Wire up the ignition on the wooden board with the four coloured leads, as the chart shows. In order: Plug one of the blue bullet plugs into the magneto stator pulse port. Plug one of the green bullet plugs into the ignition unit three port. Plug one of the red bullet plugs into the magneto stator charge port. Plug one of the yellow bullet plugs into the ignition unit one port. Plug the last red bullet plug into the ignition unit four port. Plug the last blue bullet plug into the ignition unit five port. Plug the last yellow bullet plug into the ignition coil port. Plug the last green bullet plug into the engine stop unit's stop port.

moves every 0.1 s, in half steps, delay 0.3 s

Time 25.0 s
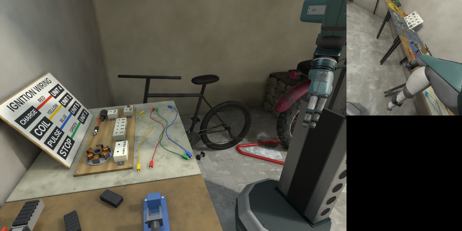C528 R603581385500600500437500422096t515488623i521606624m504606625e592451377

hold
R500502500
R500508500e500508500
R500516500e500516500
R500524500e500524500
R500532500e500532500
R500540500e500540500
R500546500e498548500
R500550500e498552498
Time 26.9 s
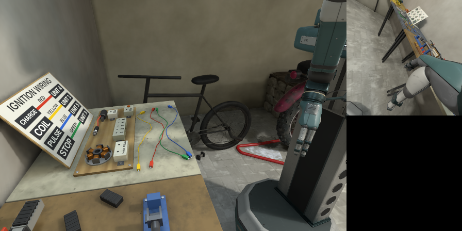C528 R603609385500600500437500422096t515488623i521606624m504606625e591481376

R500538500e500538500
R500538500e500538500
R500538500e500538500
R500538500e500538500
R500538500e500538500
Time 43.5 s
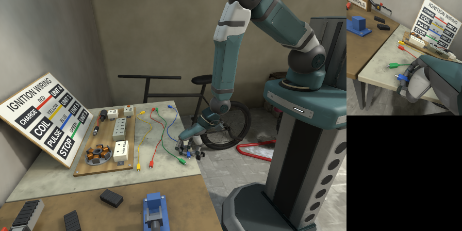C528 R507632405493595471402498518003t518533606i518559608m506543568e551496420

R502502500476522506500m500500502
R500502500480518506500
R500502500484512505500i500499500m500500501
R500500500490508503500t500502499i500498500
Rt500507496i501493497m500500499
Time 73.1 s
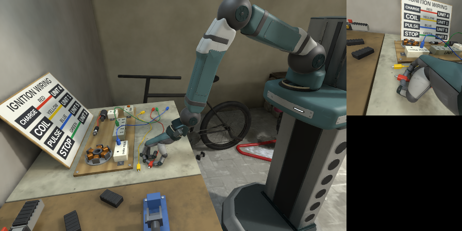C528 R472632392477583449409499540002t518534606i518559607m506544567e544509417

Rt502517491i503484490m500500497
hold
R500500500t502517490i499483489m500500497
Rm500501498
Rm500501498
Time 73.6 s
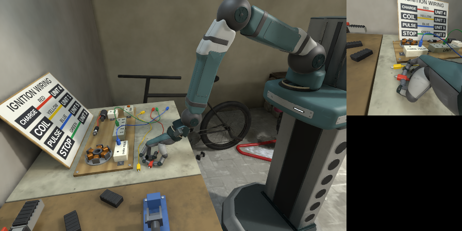C528 R472632392476582448409500542001t518535606i522558608m506544567e544509417

Rm500501498
hold
hold
R500494500504496500500
R500484500510492497500
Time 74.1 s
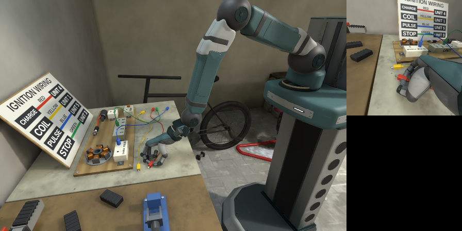C528 R472632393476582448409500542002t518535606i518558608m506545563e544509417

R498468498516486495500
R498454498523480492500
R498448498525476492500
R498446498528474493500
R496446498528472495500
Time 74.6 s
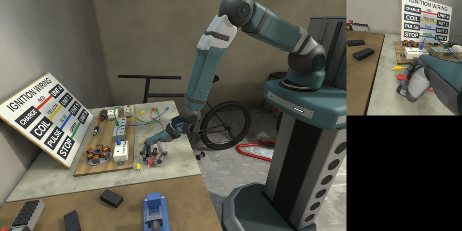C528 R472627393482587455406499535002t518535606i518558608m506545563e547503418

R496448498526472498500
R496448498526472498500
R496450498524470498500
R494452501524470500500
R492456501524470502500
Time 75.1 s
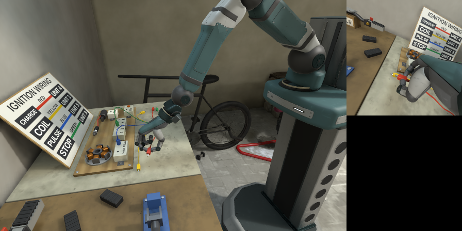C528 R472614393495597475400498510002t518535606i518558608m506545563e554492419

R486462501522470504500
R482470502523470506500
R476480504521472510500
R472490507521472514500
R472496507522472516500
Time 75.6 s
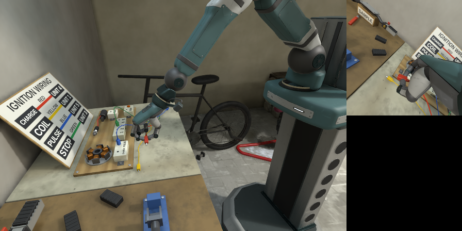C528 R469602394498600496402497481002t519535606i518558608m506545563e558488420

R471498507522474518500
R471500507522474518500
R471502509522474518500
R469500509522476518500
R469500507524476518500
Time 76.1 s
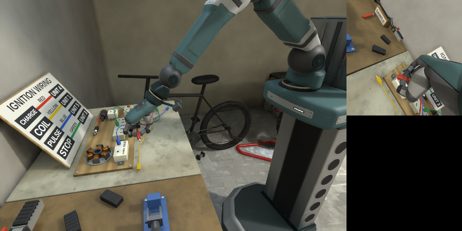C528 R461600397483597514411491455002t519535606i518558608m506545563e556490419

R470500507524476520500
R471500507524476520500
R471500509526478518500
R471500509526478518500
R471500507526480520500
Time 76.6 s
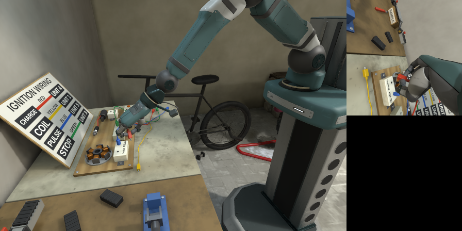C528 R452600399462588529425489434002t519535606i518558608m506545563e553494419

R470502507526480520500
R471514509526482520500
R473528509524484522500
R478542506516490523500
R484548503508494519500
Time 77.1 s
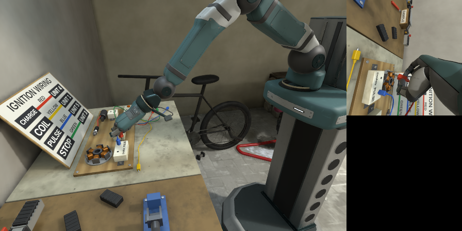C528 R443599401441571539441496419002t519535606i518558608m506545563e549499419

R490544503503498516500
R494534503501498512500
R498518502
R500506500500500502500
hold
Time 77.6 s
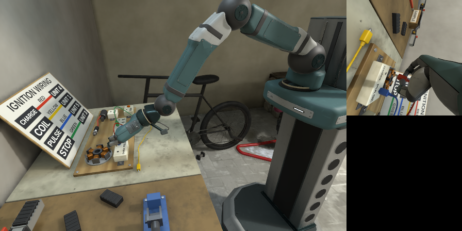C528 R438610403428555541448495415002t519535606i518558608m506545563e543510418

hold
R500504502504498502500
R502508502508496501500
R502510502508496501500
R500510502506498501500
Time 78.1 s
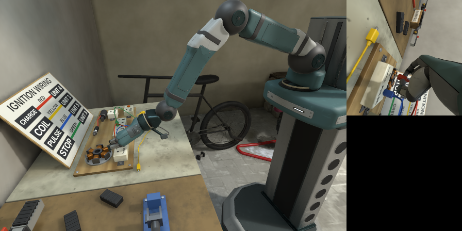C528 R438611403426554541448495415002t519535606i518558608m506545563e542511418

R500512502t500517490
R500512500
R502512500
R502512500
R502512500498500500500
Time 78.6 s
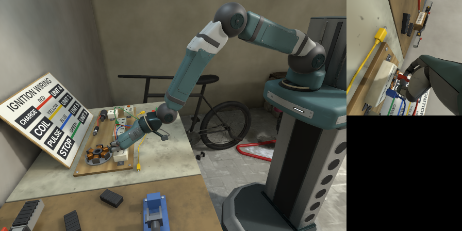C528 R438614404425551542450499413002t518535606i518558608m506545563e541514418

R502516498
R502518500498500500500
R502520502
R502522502
R504524502
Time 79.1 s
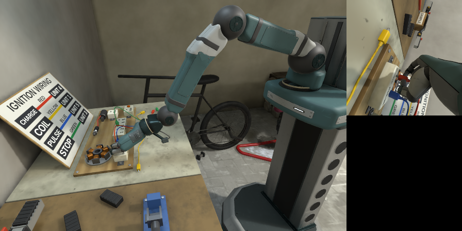C528 R438616403425550542450497413002t516535606i518559608m506545563e540516417

R504524504
R504522504
hold
Ri505481487
hold
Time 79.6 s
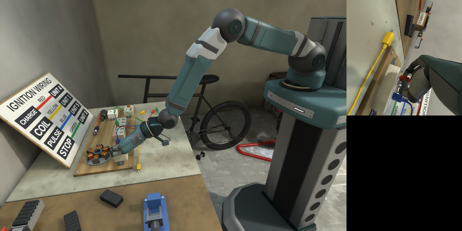C528 R438618403424550542450496414001t514535605i518559609m506545563e540517417

hold
R504516504t506516492i504481487
R504518504
R506522503
R506524503t506517490i504482488
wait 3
R502510504t503509496i502490495
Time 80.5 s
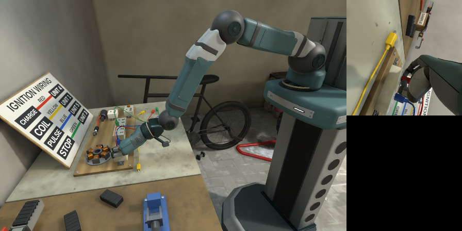C528 R438620403424550542450496414002t514535606i518559609m506545563e539518417

R500502504t500501500i500499500
R500500504t500498500i500502500
R500500502t500499500i500501500
R506494497t500497501i500502500
R515486493500498500500t500495501i499505499m500500501
R523476488t501491499i498513499m500499505
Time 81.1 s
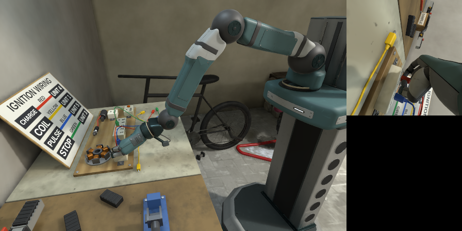C528 R439619403425551542450497414003t514534606i518561609m506545563e540517417

R525468486498498500500t502495500i499505499m500498507
R517452488491502495500t502487502i499512499m500499507
R509438493483508488500t499485510i498518513m500500506
R504424498476512484500t498482515i499515514
R502422502474516480500m500500503
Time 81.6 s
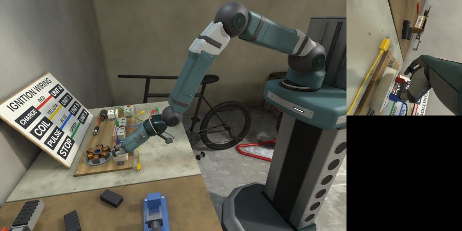C528 R443614400424552540451496413015t515527606i517570608m506543568e544509417

R504432500474518478500t500494505i500503503
R508450497472518481500t501497501i500502501m500500501
R514472495472518481500
R520490494474518480500t501499500
R524498494474518480500
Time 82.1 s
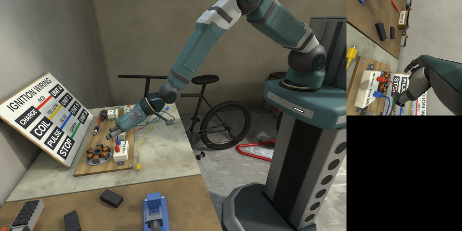C528 R445596400440572535439486422043t514507621i515588622m506543574e553495419

R525500492474520480500
R525502492474520478500
R525502492476522480500t499499500
R523500492476522480500
R523500492476522480500
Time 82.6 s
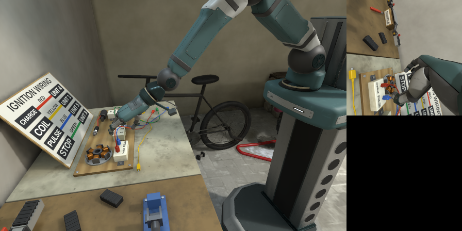C528 R452594397460588524423481439045t515506621i515588622m506543574e556490419

R525502492476524480500
R525502492478524480500
R526500494478524480500
R526500494478526482500
R525506492480526482500
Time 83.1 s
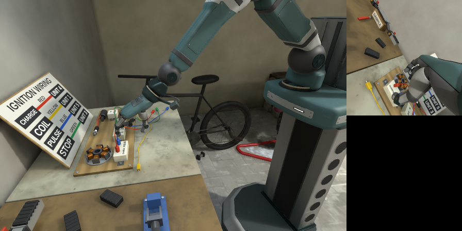C528 R459595394481598509409486461046t514505621i515588622m506543574e559488419

R523514492482524482500
R518534494487520485500
R514556497491514489500
R508566497495508494500
R502564498
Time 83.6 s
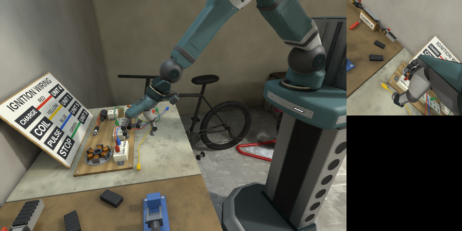C528 R467597392498600493401497484046t514505621i515588622m506543574e559488419

R500562500
R500560500500500500500
R500550500
R500538500
R500522502
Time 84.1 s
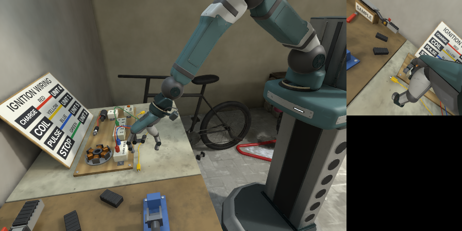C528 R468614391501599490401500489046t514505621i515588622m506543574e551497417

hold
hold
hold
R500500500
hold
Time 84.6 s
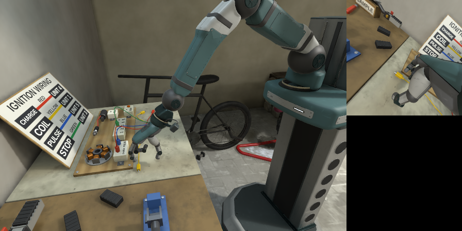C528 R468621391501599490401500490046t514505621i515588622m506543574e549500417

hold
R500512496
R499524494
R498530496
R500526498
R504516500
R510510501
R520506502500500500500
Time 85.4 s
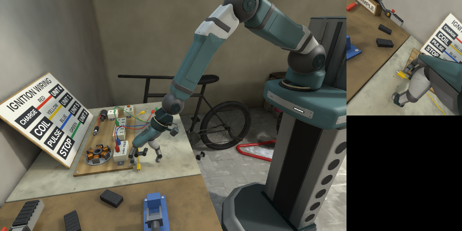C528 R468626391501599490401500489046t514505621i515588622m506543574e547504416

R526502502
R528498503
R524496504t501502498i500495494
R512490501t502510491i501488485
R500484500t502513486i501489487
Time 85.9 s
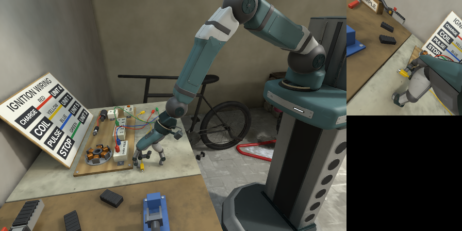C528 R472628391501599489401500489046t514505621i515589622m506543574e548502416

R496484500t501511488i501490492
R496486502t501508493i501491498
Rt501510498i500494500
R500498500t501509500i501495500
Rt500503500i500499499
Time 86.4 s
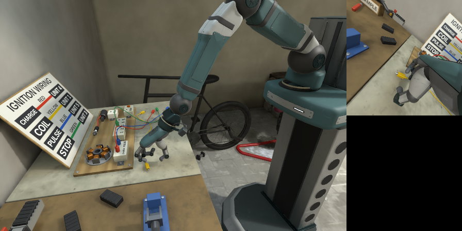C528 R474625391501599489401500489025t516519608i517574608m506543574e550500416

Rt500498499i501495498m500500499
Rt500499500i500497500m500500501
Rt500502500
Rt500504500m500500501
Rt500506498i501494498m500500498
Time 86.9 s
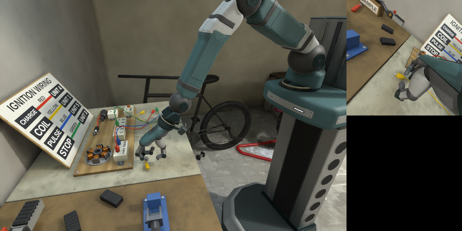C528 R474624391501599489401500489015t517525606i518566607m506543574e550499416

R496502500502496500500t500500499i500499500m500501500
R492504499506492501500t500499500i500501500
R484508496512484503500t500499501m500500501
R475512494516476504500
R476518496516478504500
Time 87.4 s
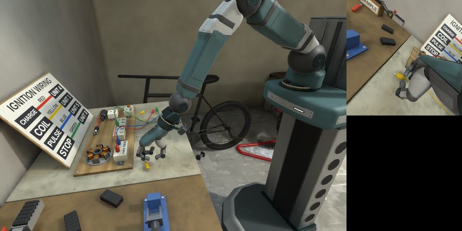C528 R473624392501600491401500487009t517529605i518563607m506544574e549500416

R484524498512484503500
R492524499506492501500
R496522498t500502500i500498500
R498516500t500503499i500498499
R500508500t500501500i500499500
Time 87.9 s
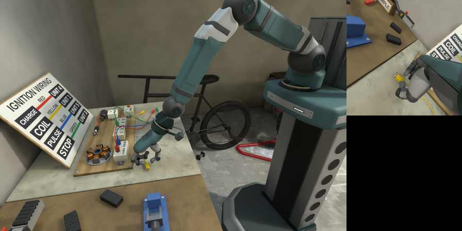C528 R468629391499600503404500471010t517529606i518565607m506543574e546506415

R500502500498502500500t501503499i501497499m500500499
R500500500496504500500t501509496i501491496m500500497
R500500502492510499500t500499501i500500501m500500499
R500500502488518499500t500501500i500498500
R500500502484522499500t501505498i501495498m500500498
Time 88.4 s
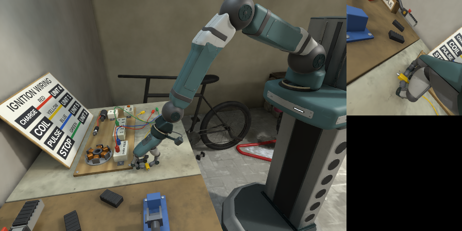C528 R468632391499600502404500471006t518532606i518562607m506543574e545508414

R502500502480528498500t501510496i502491496m500500497
R502502502478530498500t500507497i501493497m500500497
R500502502478530498500t500505498i501494498m500500497
R500502502476530500500t500503499i500496499m500500497
R502504502476530502500t500502499i500497499m500500497
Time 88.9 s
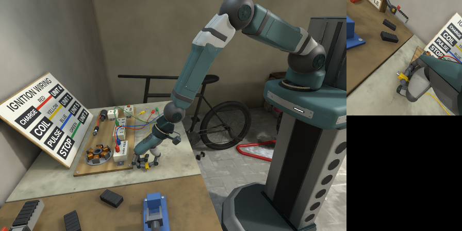C528 R468632391500599488400498491001t518535605i519560606m506543570e545508415

R502504502476528502500t500501500i500499500m500500497
R502504502474528502500t501500500m500501498
R502504502474528504500m500501500
R502504502474526506500t500499500i500499500m500500502
R502502502475522508500i500501500m500500504
